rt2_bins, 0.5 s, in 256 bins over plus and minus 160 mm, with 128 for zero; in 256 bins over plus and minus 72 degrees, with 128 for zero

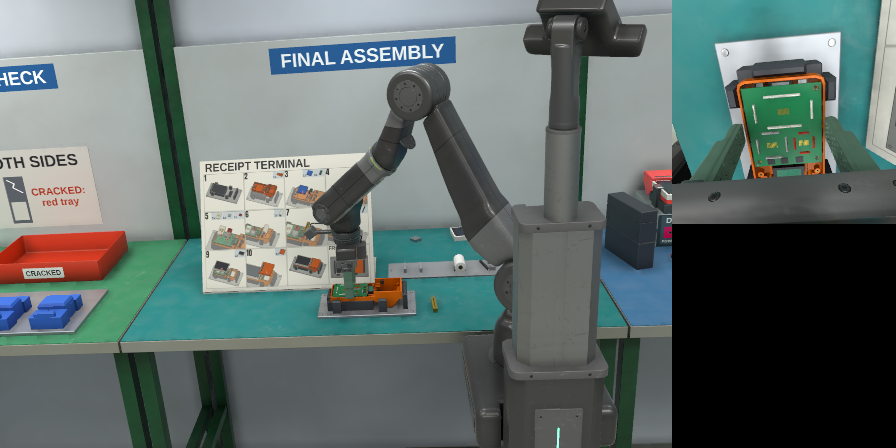R 335 382 57, 0 -1 -100, 100 -1 0, 74. Base. Camera -1277 261 840, 93 8 -36, 6 -100 -7

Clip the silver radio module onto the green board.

0 152 82 149 128 128 136 164 128 128 128
